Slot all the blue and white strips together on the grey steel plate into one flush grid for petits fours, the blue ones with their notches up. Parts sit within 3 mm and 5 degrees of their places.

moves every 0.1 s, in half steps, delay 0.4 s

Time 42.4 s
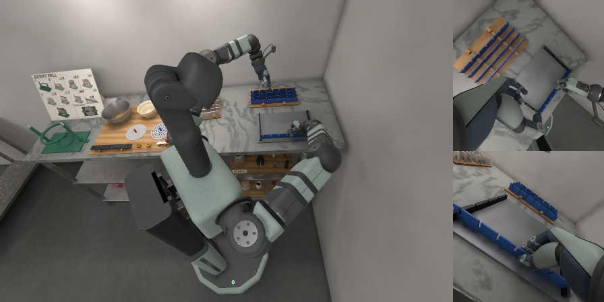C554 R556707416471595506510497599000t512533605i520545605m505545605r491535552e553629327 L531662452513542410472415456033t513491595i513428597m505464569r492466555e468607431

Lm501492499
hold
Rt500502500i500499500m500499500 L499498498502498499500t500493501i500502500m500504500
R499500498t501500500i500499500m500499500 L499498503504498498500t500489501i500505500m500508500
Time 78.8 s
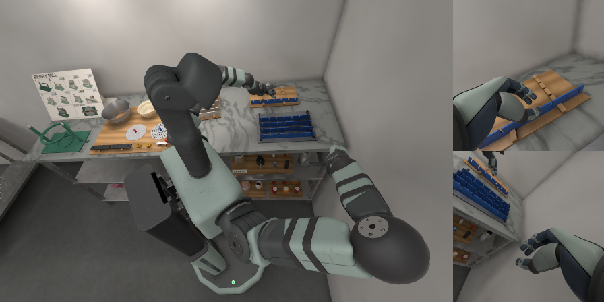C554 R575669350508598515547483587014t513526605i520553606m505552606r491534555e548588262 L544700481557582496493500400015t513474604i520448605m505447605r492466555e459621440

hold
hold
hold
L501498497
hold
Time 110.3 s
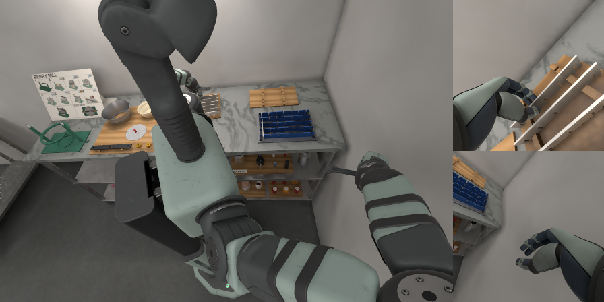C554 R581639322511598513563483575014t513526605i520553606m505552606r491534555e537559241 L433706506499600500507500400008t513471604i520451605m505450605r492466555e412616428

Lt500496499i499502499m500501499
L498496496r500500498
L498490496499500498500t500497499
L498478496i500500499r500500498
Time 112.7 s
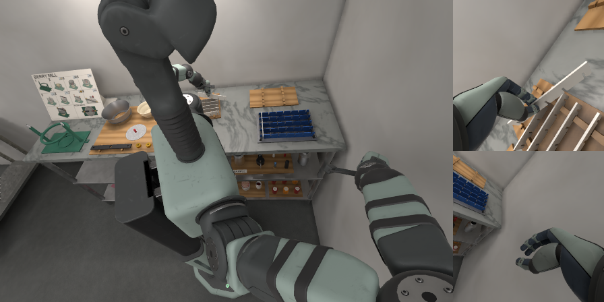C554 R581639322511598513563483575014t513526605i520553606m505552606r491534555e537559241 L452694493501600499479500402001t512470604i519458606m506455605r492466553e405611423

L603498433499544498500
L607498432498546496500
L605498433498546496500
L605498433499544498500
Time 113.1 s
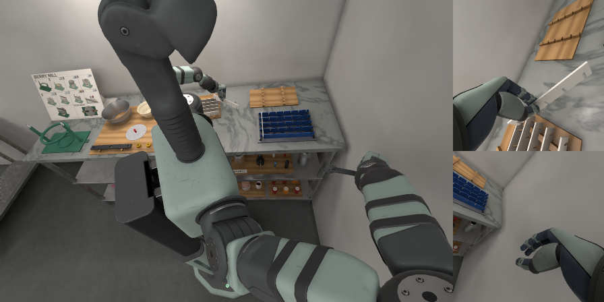C554 R581639322511598513563483575014t513526605i520553606m505552606r491534555e537559241 L474694479501600499448500414001t512470604i519458606m506455605r492466553e408611425

L605498433499544498500
L603498433499544498500
L601498434499544498500
L592498439499540498500
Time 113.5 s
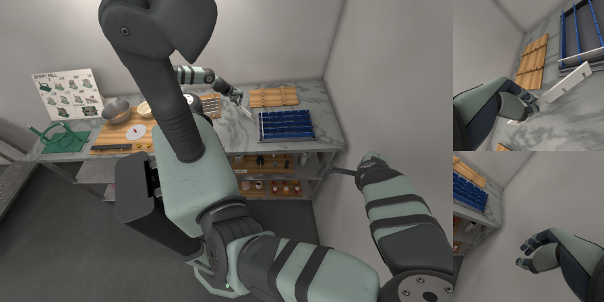C554 R581639322511598513563483575014t513526605i520553606m505552606r491534555e537559241 L496694465502600497424500436001t512470604i519458606m506455605r492466553e416612431

L584500445499536498500
L564504457499528498500
L545510469501520497500
L522510482502510499500
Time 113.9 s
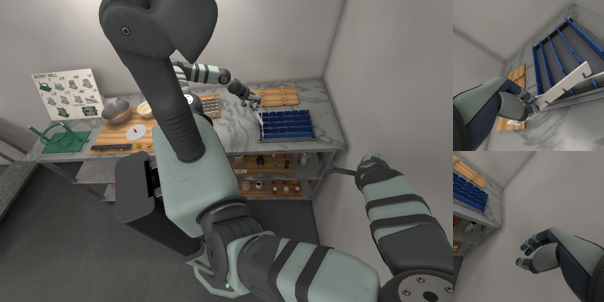C554 R581639322511598513563483575014t513526605i520553606m505552606r491534555e537559241 L520694450502600496406500466001t512470604i519458606m506455605r492466553e435613439

L511506490500504500500
hold
hold
hold
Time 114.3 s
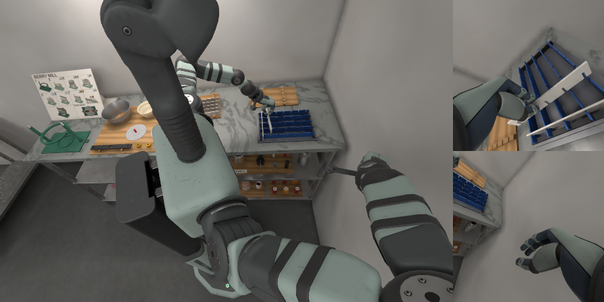C554 R581639322511598513563483575014t513526605i520553606m505552606r491534555e537559241 L532695442502600496401501483001t512470604i519457606m506455605r492466553e444614441

hold
hold
hold
hold
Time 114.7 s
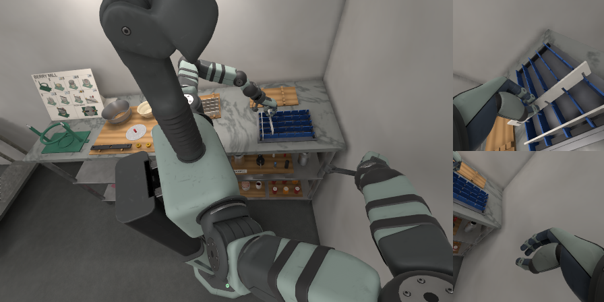C554 R581639322511598513563483575014t513526605i520553606m505552606r491534555e537559241 L534696441502600495401501485001t512470604i519457606m506455605r492466553e446614441

L498498496501502497500
L496500497502506495500
L496500496504510494500
L495500498504510494500
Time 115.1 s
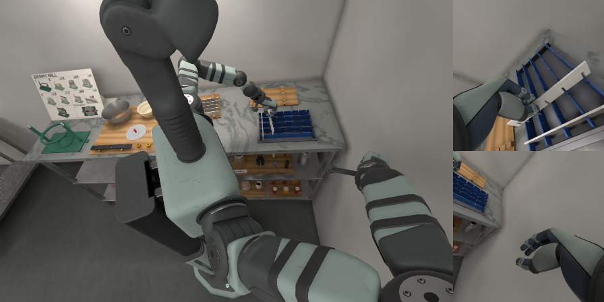C554 R581639322511598513563483575014t513526605i520553606m505552606r491534555e537559241 L534696441502600495401501485001t512470604i519457606m506455605r492466553e446614441

L496500497504508494500
hold
L498502496
L499506498
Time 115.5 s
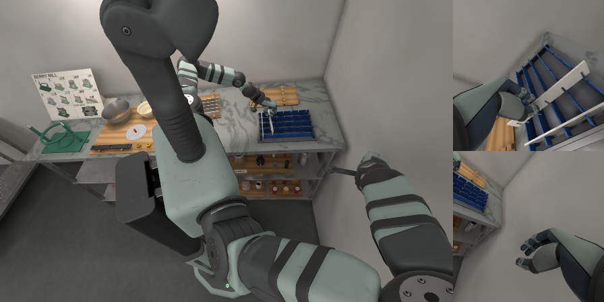C554 R581639322511598513563483575014t513526605i520553606m505552606r491534555e537559241 L533696441505600497401505490001t512470604i519457606m506455605r492466553e444614441

L499510498
L499510498
L498510496
L498510496
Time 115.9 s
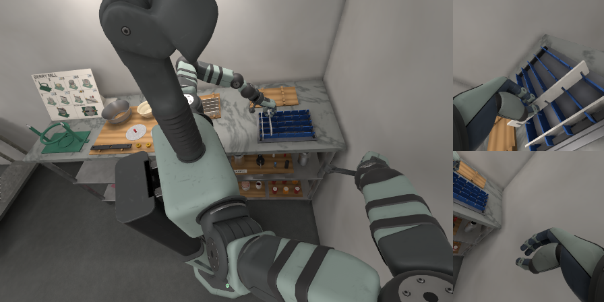C554 R581639322511598513563483575014t513526605i520553606m505552606r491534555e537559241 L533697441507600498401507493001t512470604i519457606m506455605r492466553e444615441

L499508498
L499508498
L499508498
L499508498
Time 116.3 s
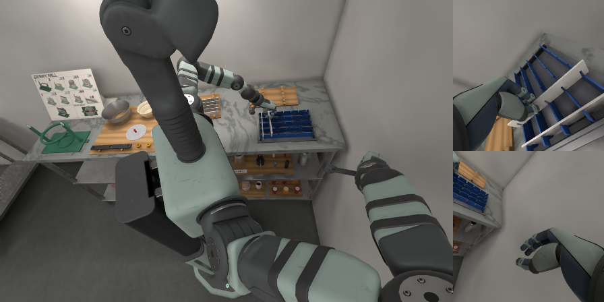C554 R581639322511598513563483575014t513526605i520553606m505552606r491534555e537559241 L533700441507600498401507493001t512470604i519457606m506455605r492466553e445615441

L499508498498500501500
L499510498
L497510499496500500500
L497512499496500500500
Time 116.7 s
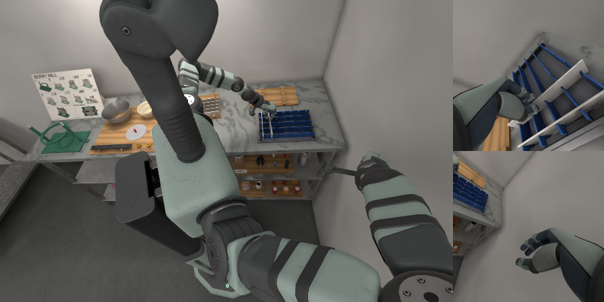C554 R581639322511598513563483575014t513526605i520553606m505552606r491534555e537559241 L533702441507600498401507492001t512470604i519457606m506455605r492466553e446616441

L497512499496500500500
L499512498
L498508496
hold
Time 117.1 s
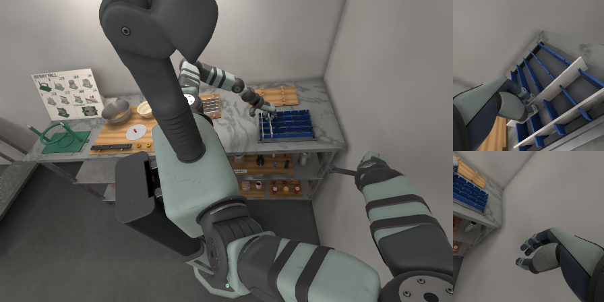C554 R581639322511598513563483575014t513526605i520553606m505552606r491534555e537559241 L533704441507600496400506492001t512469604i519457606m506455605r492466553e447616441

hold
hold
L499500498t500499500
Lt500501500
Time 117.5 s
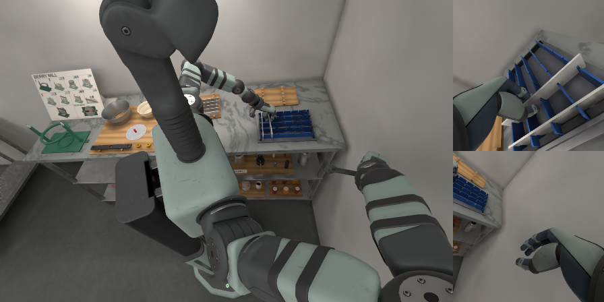C554 R581639322511598513563483575014t513526605i520553606m505552606r491534555e537559241 L533706441507600494400506492001t513469604i520457606m506455605r492466553e449617441

Lm500499500
L499498498t500501500i500499500
L499492498t500501500i500498501m500498500
L499486498t500502500i500497501m500498500
